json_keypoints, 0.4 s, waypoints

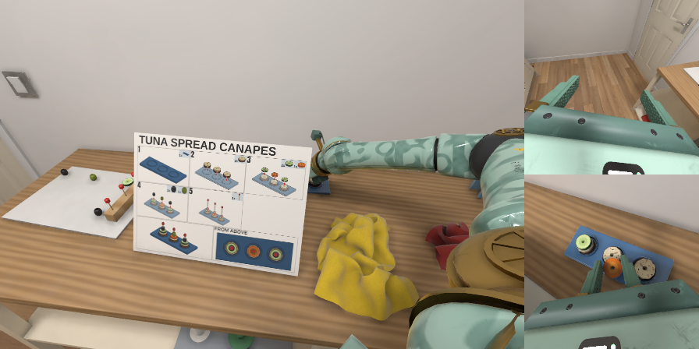R 528 -532 61, 66 -11 -74, -16 -99 1, 32. L 281 573 324, 82 39 -43, 37 -92 -12, 110. Base. Head -38 38. Camera 122 -54 540, 62 -49 -61, -62 -78 0
{"right": {"points": [448.9, -518.4, 149.9, 532.3, -506.2, 60.5, 523.9, -557.8, 61.0]}, "left": {"points": [182.5, 526.4, 375.6, 304.6, 512.8, 316.2, 256.5, 632.5, 332.2]}, "base": [0.0, 0.0, 0.000], "head": [-0.671, 0.660]}

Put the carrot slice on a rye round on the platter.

{"right": {"points": [448.3, -518.9, 147.7, 531.2, -509.0, 58.3, 523.6, -556.0, 58.7]}, "left": {"points": [182.7, 526.6, 375.4, 304.9, 513.0, 316.1, 256.8, 632.7, 332.0]}, "base": [0.0, -0.1, 0.000]}
